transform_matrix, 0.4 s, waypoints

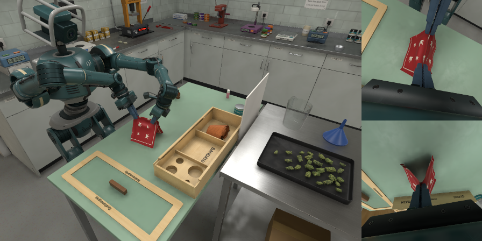R 399 77 125, 43 10 -90, -22 98 1, 2. L 500 98 124, -44 -9 -89, -22 98 1, 2. Base. Camera 1103 -537 763, -46 66 -59, 82 57 0
right matrix: -0.875 -0.219 0.431 0.399 -0.194 0.976 0.104 0.077 -0.443 0.007 -0.896 0.125; gripper: 0.002
left matrix: -0.870 -0.221 -0.441 0.500 -0.201 0.975 -0.092 0.098 0.450 0.008 -0.893 0.124; gripper: 0.002
base: 0.000 0.000 0.000

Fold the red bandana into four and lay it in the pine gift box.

right matrix: -0.688 -0.611 0.391 0.429 -0.553 0.791 0.261 0.044 -0.469 -0.037 -0.882 0.185; gripper: 0.005
left matrix: -0.720 -0.613 -0.325 0.509 -0.541 0.789 -0.292 0.106 0.435 -0.035 -0.900 0.187; gripper: 0.006
